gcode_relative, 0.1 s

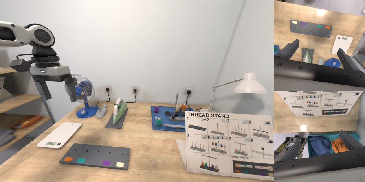R 365 -401 356, 20 6 -98, 26 -97 0, 110. L 400 366 396, 0 0 -100, 0 100 0, 110. Base. Head 10 22. Camera 131 15 556, 91 15 -38, 17 -99 0

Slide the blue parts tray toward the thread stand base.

T1 G91 G1 X0.3 Y0.3 Z0.4
T2 G91 G1 X-0.8 Y0.1 Z0.3
M100 (base) 23.6 0.2 0.9
